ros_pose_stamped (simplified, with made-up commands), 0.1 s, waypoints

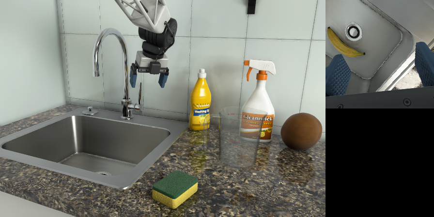R 696 738 183, -1 36 -93, 99 -15 -7, 94. Camera 273 -94 366, 48 83 -28, 87 -50 1
pose: {position: {x: 0.6955, y: 0.7381, z: 0.1831}, orientation: {x: -0.751, y: -0.635, z: -0.112, w: 0.143}}
gripper: {position: 0.0940}

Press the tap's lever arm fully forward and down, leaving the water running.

pose: {position: {x: 0.6984, y: 0.7652, z: 0.1729}, orientation: {x: -0.721, y: -0.666, z: -0.122, w: 0.150}}
